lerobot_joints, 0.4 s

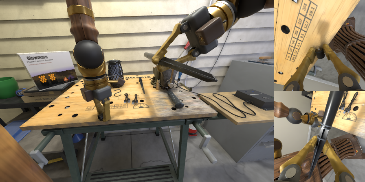R joints 85 3 96 74 131 70 -159, 380 170 206, -52 59 -61, 41 -45 -79, 7. L joints 133 22 -10 138 35 11 -58, 278 324 16, 0 0 -100, -2 -100 0, 22. Torso joints 379. Camera 158 59 251, 68 57 -46, 64 -77 -1
{"right_j1.pos": 85.5, "right_j2.pos": 2.7, "right_j3.pos": 95.9, "right_j4.pos": 73.5, "right_j5.pos": 130.5, "right_j6.pos": 70.0, "right_j7.pos": -158.9, "right_grip.pos": 7, "left_j1.pos": 132.5, "left_j2.pos": 21.7, "left_j3.pos": -10.0, "left_j4.pos": 137.6, "left_j5.pos": 34.7, "left_j6.pos": 11.2, "left_j7.pos": -58.1, "left_grip.pos": 22, "t1.pos": 378.9}

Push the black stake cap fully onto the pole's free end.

{"right_j1.pos": 85.5, "right_j2.pos": 2.8, "right_j3.pos": 95.9, "right_j4.pos": 73.8, "right_j5.pos": 130.5, "right_j6.pos": 69.9, "right_j7.pos": -158.8, "right_grip.pos": 0, "left_j1.pos": 136.7, "left_j2.pos": 18.6, "left_j3.pos": -12.0, "left_j4.pos": 139.1, "left_j5.pos": 35.6, "left_j6.pos": 7.6, "left_j7.pos": -58.0, "left_grip.pos": 0, "t1.pos": 379.0}
